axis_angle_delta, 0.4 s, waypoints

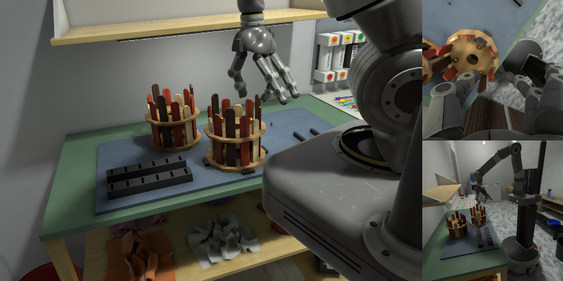R 487 -106 247, -4 0 -100, -97 -25 4, 51, tips 0 -38 176, 30 112 167, 0 36 178, -30 114 166. Base. Camera -137 426 521, 76 -46 -46, -55 -84 -6

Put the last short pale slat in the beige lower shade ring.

position: 2.1 -0.1 6.5; rotation: 0.03 -1.00 0.01 2.2; gripper: 10.0; thumb: 0.0 -2.6 0.0; index: 0.0 1.2 -0.9; middle: 0.0 2.4 0.0; ring: 0.0 1.0 -0.8
base: 0.0 0.0 0.0
